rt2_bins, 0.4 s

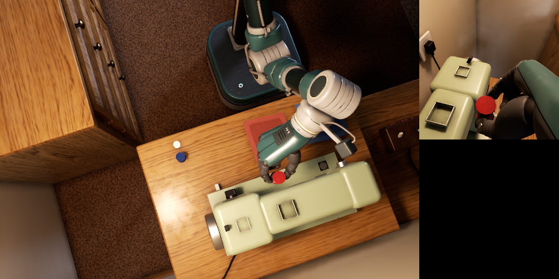R 562 -244 327, 53 -6 -85, -8 -100 2, 10, tips 15 28 124, 15 64 126, 6 44 69, -10 41 61, -22 40 55. Camera 552 -387 1120, -14 4 -99, 32 95 -1

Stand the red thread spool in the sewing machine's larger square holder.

0 140 130 127 129 127 129 255 128 128 128 128 128 128 128 128 128 128 128 128 128 128 128
